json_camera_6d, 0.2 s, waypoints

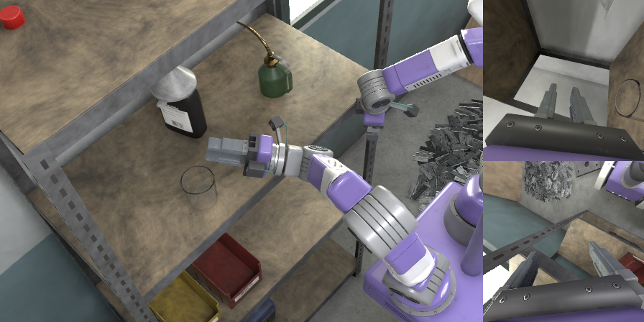R 344 -111 1506, 20 22 96, -12 97 -20, 94. L -62 -24 1239, -99 -14 -5, -13 57 81, 28. Camera 2419, -11 -58 -80
{"right": {"position": [0.344, -0.111, 1.506], "rotation": [0.972, 0.076, -0.221, -0.121, 0.973, -0.195], "gripper": 0.094}, "left": {"position": [-0.062, -0.024, 1.239], "rotation": [0.085, -0.809, 0.581, -0.127, 0.570, 0.812], "gripper": 0.028}}

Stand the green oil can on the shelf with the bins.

{"right": {"position": [0.336, -0.121, 1.501], "rotation": [0.964, -0.153, -0.216, 0.128, 0.984, -0.125], "gripper": 0.094}, "left": {"position": [-0.034, 0.009, 1.202], "rotation": [-0.068, -0.804, 0.590, -0.248, 0.587, 0.771], "gripper": 0.028}}
